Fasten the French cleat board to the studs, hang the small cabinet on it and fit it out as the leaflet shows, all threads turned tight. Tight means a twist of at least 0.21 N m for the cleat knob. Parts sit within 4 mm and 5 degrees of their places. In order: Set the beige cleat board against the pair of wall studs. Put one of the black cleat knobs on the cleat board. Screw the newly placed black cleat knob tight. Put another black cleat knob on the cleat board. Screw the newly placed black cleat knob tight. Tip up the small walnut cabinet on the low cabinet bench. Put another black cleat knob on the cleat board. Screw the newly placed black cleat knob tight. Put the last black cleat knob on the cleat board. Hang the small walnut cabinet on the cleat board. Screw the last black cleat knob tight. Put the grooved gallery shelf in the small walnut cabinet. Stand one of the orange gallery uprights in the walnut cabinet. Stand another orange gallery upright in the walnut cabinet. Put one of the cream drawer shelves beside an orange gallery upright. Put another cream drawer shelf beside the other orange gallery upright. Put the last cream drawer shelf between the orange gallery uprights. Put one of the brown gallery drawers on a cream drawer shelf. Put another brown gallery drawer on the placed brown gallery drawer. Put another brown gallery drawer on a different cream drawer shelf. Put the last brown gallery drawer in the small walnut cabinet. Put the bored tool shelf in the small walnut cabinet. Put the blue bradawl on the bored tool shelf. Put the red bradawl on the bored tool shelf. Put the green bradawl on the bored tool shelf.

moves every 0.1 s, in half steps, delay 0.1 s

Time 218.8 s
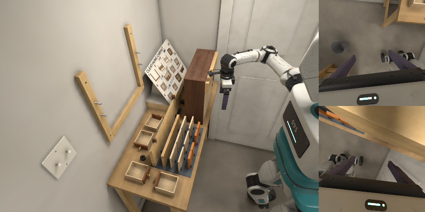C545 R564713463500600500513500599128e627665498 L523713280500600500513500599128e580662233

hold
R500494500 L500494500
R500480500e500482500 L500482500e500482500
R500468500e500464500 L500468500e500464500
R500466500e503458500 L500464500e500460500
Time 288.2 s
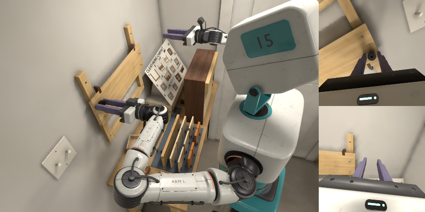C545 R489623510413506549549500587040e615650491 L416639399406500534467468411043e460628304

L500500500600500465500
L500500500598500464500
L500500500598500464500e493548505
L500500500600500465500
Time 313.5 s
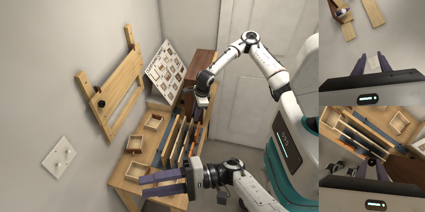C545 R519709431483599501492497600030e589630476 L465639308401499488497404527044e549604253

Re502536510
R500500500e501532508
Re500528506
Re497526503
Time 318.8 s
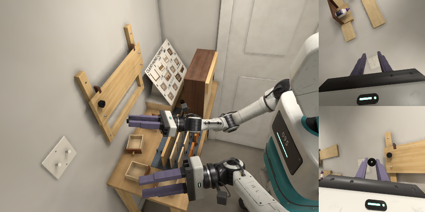C545 R446645376405470492486521597030e560708417 L465639308401500488497404527044e549604253

R430556562573548482500e462458513
R442538576563546486500e468462510
R457522577553540488500
R473508562538528492500
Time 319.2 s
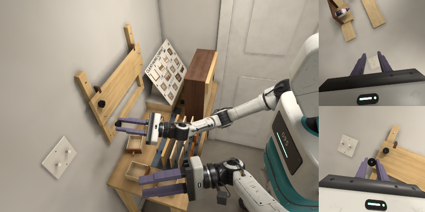C545 R431657386403481512518469593030e552700418 L465640308401500488497404527044e549604253

R484504541523518493500
R485502523511510496500
R485500510
R483500507
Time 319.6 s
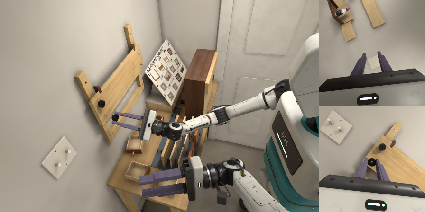C545 R426658395405482524530450581030e549696419 L465639308401499488497404527044e549604253

R483502507
R483500507
R483500507
hold
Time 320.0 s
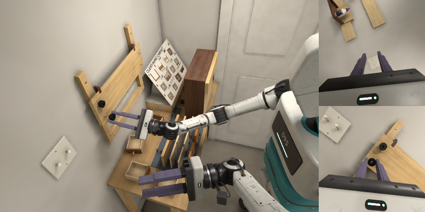C545 R423658397405482524530450581030e548694418 L465639308401499488497404527044e549604253

R496502501
R500500500
hold
R500500500
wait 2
Re497492510
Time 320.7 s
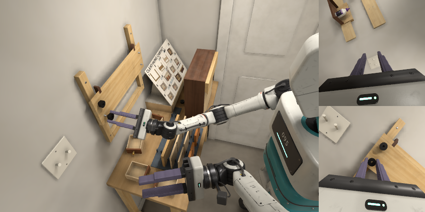C545 R421658397405482524530450581030e547693417 L465639308401499488497404527044e549604253

Re492478523
Re490470530
Re489466532
Re488466530
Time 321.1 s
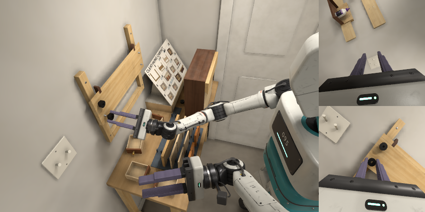C545 R421658397405482524530450581030e546689421 L465639308401499488497404527044e549604253

Re490468523
hold
hold
hold
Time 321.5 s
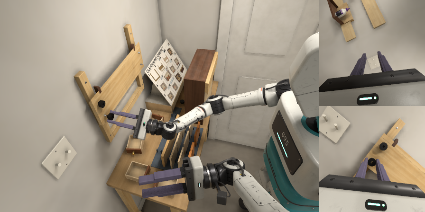C545 R421658397405482524530450581030e544683426 L465639308401499488497404527044e549604253

hold
R496500501
R493498503
R491498504
R491500504
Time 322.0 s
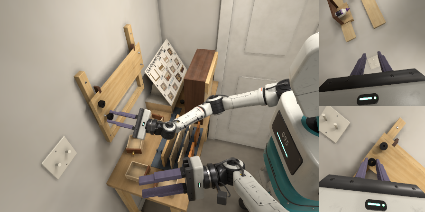C545 R420658398405482524530450581030e544683426 L465639308401499488497404527044e549604253

R491500504
R491500504
R493500503
R494500502
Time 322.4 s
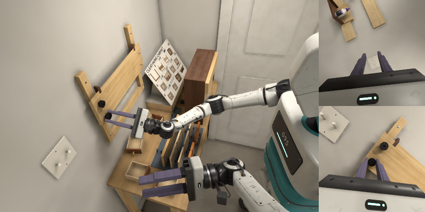C545 R418658398405482524530450581030e543682425 L465639308401499488497404527044e549604253

hold
hold
hold
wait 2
R497500503455500517500e495510472
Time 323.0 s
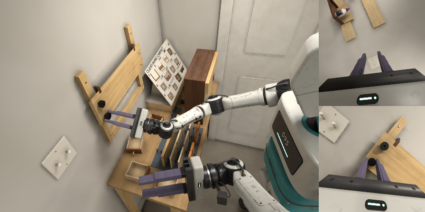C545 R418658398405482524530450581030e543682425 L465639308401499488497404527044e549604253

R497500503412500532500
R496500501396500536500
R496500501394500537500
R496500501395498539500e487490434
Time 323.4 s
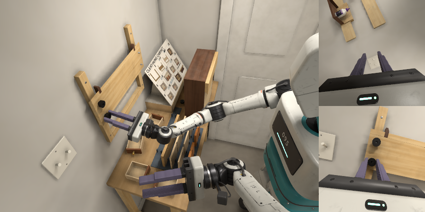C545 R418658399409479534535502594030e542686414 L465639308401499488497404527044e549604253

R496500500395498539500
R496500500395498539500
R495500498395498539500
R495500498395498539500
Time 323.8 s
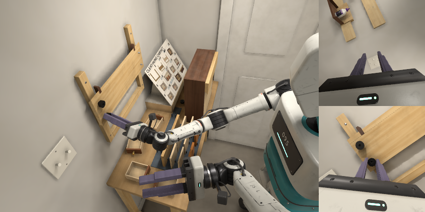C545 R418658399413485548525569568030e540683401 L465639308401499488497404527044e549604253

R495498498395498539500
R495498498396498541500
R494498496403498538500
R494496496439498524500
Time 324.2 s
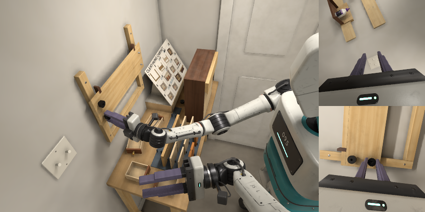C545 R418658399416503554496599488030e540680392 L465639308401499488497404527044e549604253

R494496496477498511500
hold
hold
hold
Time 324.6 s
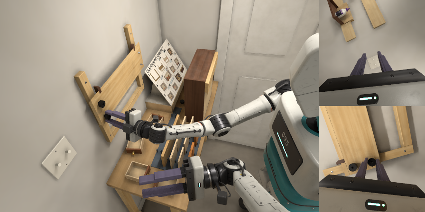C545 R418658399415509552486591461030e540679391 L465639308401499488497404527044e549604253

R494494496501498502515
R495494498501498502512
hold
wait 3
R500500500524498491500
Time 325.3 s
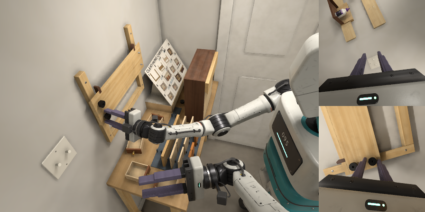C545 R417658399415508551486591462042e540679391 L465639308401499488497404527044e549604253

R500500500566494476500
R500502500595490467500e504526543
R500500500603488462500
R498500501602488460500
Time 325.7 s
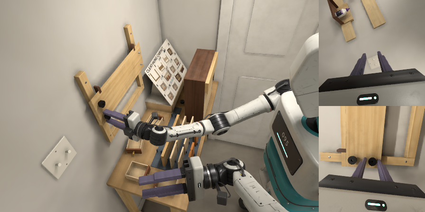C545 R417658399413500549501600502042e540682395 L465639308401499488497404527044e549604253

R497498499602490458500
R500500500603492456500e500502556
R500500500602494454500
R498500501601496452500
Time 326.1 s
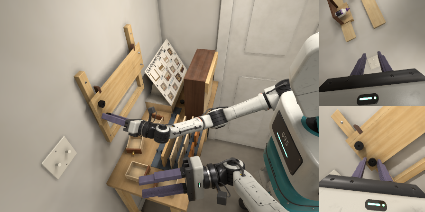C545 R417658399408493539526565571042e541685407 L465639308401499488497404527044e549604253

R499500498601498450500e491468542
R500498500600500453500
R499500503601500456500
R498500501604500459500
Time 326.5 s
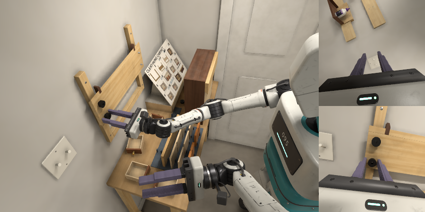C545 R417658399406499535535487593042e540679416 L465640308401499488497404527044e549604253

R500500500605500461500e493462526
R500500500603500462500
R500500500603500462500
R500500500603500462500
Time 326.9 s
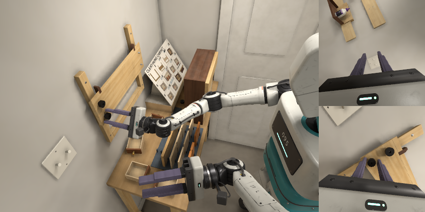C545 R417658399406499534520418553042e538671422 L465639308401499488497404527044e549604253

R500500500603500462500e496458517
R500500500605500461500
R500500500605502461500
R500500500603502462500
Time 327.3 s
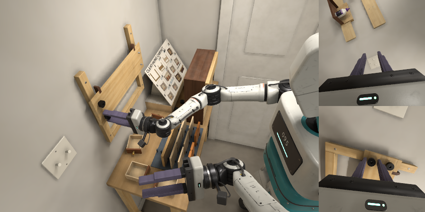C545 R417658399406499534493403478042e537663425 L465639308401499488497404527044e549604253

R500500500602500460500e494452502
R500500500602500460500
R500498500603500462500
R500500500603500462500
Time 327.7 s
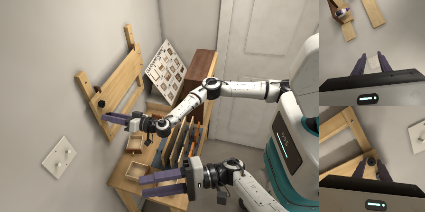C545 R417658399406499534470452417042e536654425 L465640308401499488497404527044e549604253

R500500500605500461500
R499500498605500461500e500454489
R499500498602500460500
R500500500602500460500
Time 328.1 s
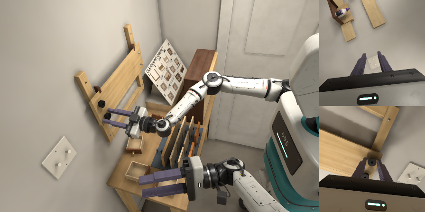C545 R417658399406499534468534412042e536645424 L465639308401499488497404527044e549604253

R500500500603500462500
R500500500581500471493
R500500500539502485500
hold
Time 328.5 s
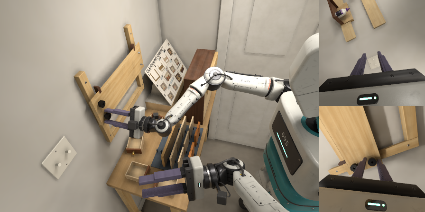C545 R417658399406499534484590458042e536637421 L465639308401499488497404527044e549604253

hold
hold
R500500500498500501493
hold
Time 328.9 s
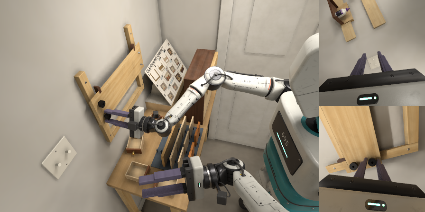C545 R417658399406500535486591462035e536637420 L465639308401499488497404527044e549604253

R500496500500500500493
hold
R500496500500500500493
R500496500476500509500
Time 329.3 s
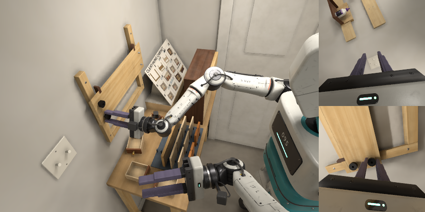C545 R417658399406500535486591462030e536637420 L465639308401500488497404527044e549604253

R500498500435500525500e500518511
R500498500406500534500
R500498500397500538500
R500498500398500540500
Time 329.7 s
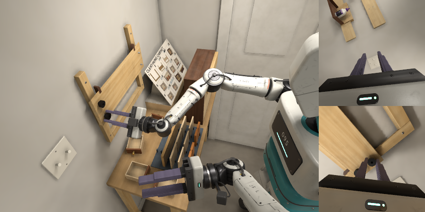C545 R417658399406500535474565428030e536640422 L465639308401499488497404527044e549604253

R500498500398500540500
R500498500397500538500
R499498498395500539500e501536504
R499498498396500541500
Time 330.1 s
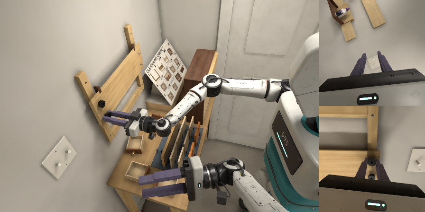C545 R417658399406501534466477409030e536650425 L465640308401500488497404527044e549604253

R499500498398500540500
R499500496397500538500
R499500496397498538500
R499500496395498539500e504538494
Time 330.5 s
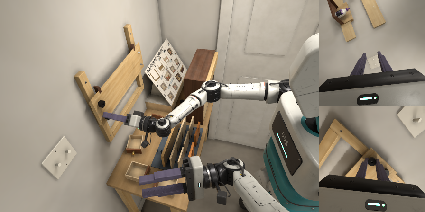C545 R417658399406500535483412455029e537659425 L465639308401500488497404527044e549604253

R498498494395498539500
R498498494398500540500
R498496494398500540500
R498496494396498541500e504534483
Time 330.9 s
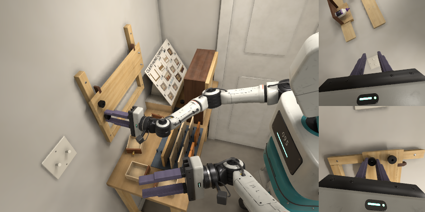C545 R417658400406500535512406531029e538668423 L465639308401499488497404527044e549604253

R498494494396498541500
R498494494398498540500
R499492496398498540500
R499492496396500541500e507528474
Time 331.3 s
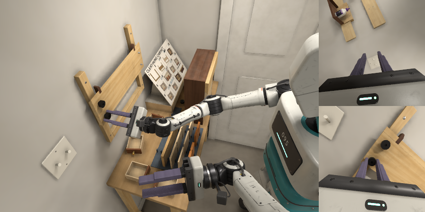C545 R417659399406500535530452582029e539676419 L465639308401500488497404527044e549604253

R499492496396500541500e506526472
R499492498396500541500e507526469
R499492498396500541500e508526467
R500492500398500540500e508524465
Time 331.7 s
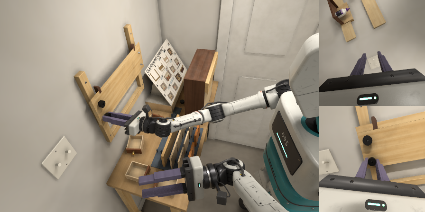C545 R416659399406501534533534588029e541683412 L465640308401500488497404527044e549604253

R500492500398500540500e510520464
R500494500398500540500e509518462
R501494502396500541500
R501494502396502541500
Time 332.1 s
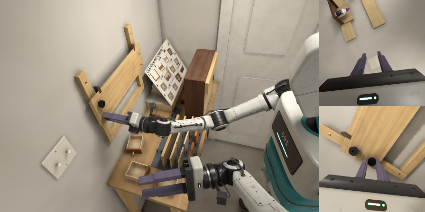C545 R416658399406500534510596527029e543688405 L465639308401499488497404527044e549604253

R501496502397502538500e509510462
R501498502420500531500
R501498502461500515500
hold
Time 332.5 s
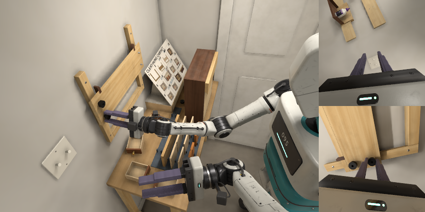C545 R416658399406500534486592463029e544690396 L465640308401500488497404527044e549604253

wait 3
R501498502502500499514
R501498502502500499513
hold
hold
R501506497500500500500
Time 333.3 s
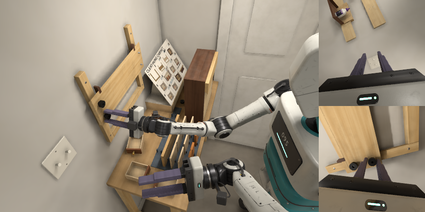C545 R416657399406500534486591462043e544690396 L465639308401500488497404527044e549604253

hold
R499504498524500491500
R500500500565500475500
R500500500594500466500
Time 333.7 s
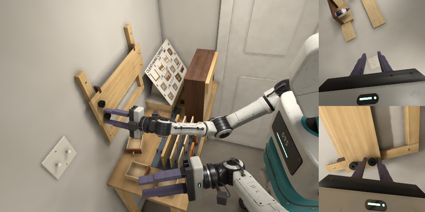C545 R416658399406500534488594468042e544690397 L465639308401499488497404527044e549604253

R500502500603500462500e490486545
R500502500605500461500
R498500501605500461500
R499500498603500462500
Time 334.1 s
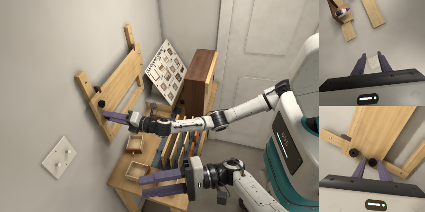C545 R416658399406500535514590541042e542688405 L465640308401500488497404527044e549604253

R500500500603500462500e491474538
R500500500605500461500
R501500502605500461500
R500500500602500460500e491468531
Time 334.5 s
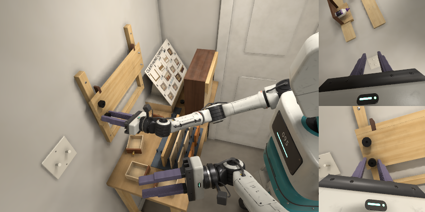C545 R416658399406499534531538587042e541682413 L465639308401499488497404527044e549604253

R499498498603500462500
R498500501603500462500
R498500501603500462500e492462524
R500500500603502462500
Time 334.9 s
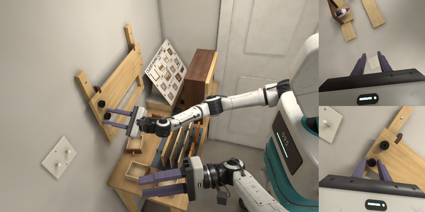C545 R416658399406499534531457585042e539676419 L465639308401499488497404527044e549604253

R500500500605502461500
R500500500605500461500
R501500502602500460500e497456520
R500500500602500460500
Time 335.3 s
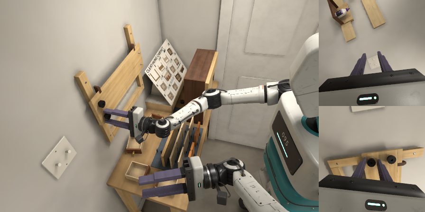C545 R416658399406499535507402516042e537668423 L465639308401499488497404527044e549604253

R500498500603500462500
R499502498603500462500
R500500500603500462500e498456505
R500500500603500462500
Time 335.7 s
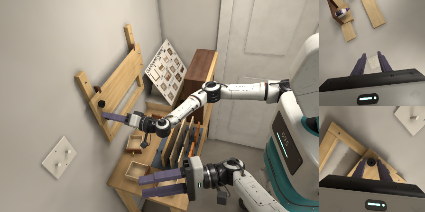C545 R416658399406499534480421443042e537659425 L465639308401499488497404527044e549604253

R500500500605500461500
R499500498605500461500
R500498500603500462500e500452494
R500500500603502462500
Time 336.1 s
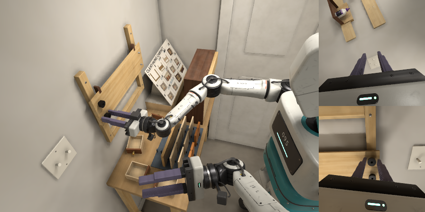C545 R416658399406499534466492406042e536650425 L465639308401499488497404527044e549604253

R499500498602502460500
R499500498602500460500
R500500500603500462500
R502502499581500471493
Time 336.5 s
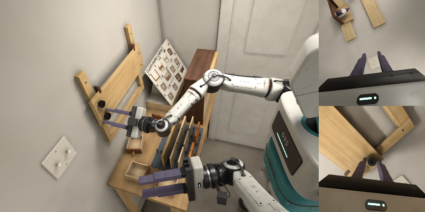C545 R416658399406499535472561426042e536640422 L465639308401499488497404527044e549604253

R500500500539500485500
hold
hold
R500500500500500500493
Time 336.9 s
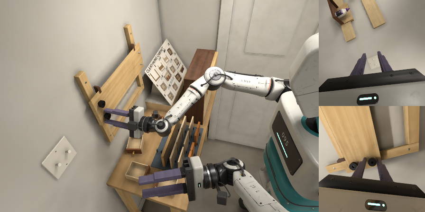C545 R416658399406499534486592462035e536637420 L465639308401499488497404527044e549604253

hold
R501498502500500500493
hold
R501498502498502501493
